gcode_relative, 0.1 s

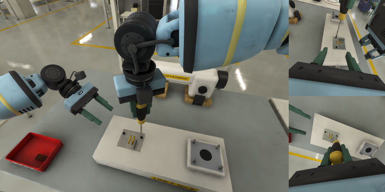R 405 43 225, 1 0 -100, 41 -91 1, 29. L 446 182 138, -27 -81 -53, -95 31 1, 59. Base. Head 6 45. Camera 162 8 527, 71 7 -70, 10 -99 0

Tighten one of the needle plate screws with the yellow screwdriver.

T1 G91 G1 X-0.3 Y0.6 Z-0.1 A0.1 B0.3 C-12.7 S0.3
